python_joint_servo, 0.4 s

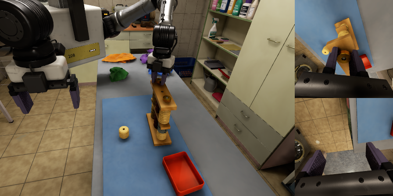R joints 115 54 -99 95 -75 100 -103, 524 -334 315, 0 0 -100, 59 81 0, 94. L joints 123 15 -126 88 125 -68 164, 552 59 234, 0 0 -100, 96 30 0, 29. Torso joints 409. Camera 878 -426 553, -50 64 -58, 76 65 5
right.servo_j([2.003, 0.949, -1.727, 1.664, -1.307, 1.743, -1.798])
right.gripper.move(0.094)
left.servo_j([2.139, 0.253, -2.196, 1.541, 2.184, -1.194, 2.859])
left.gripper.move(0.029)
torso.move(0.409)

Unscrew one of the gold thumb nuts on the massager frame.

left.servo_j([2.144, 0.251, -2.203, 1.542, 2.190, -1.187, 2.922])
left.gripper.move(0.039)
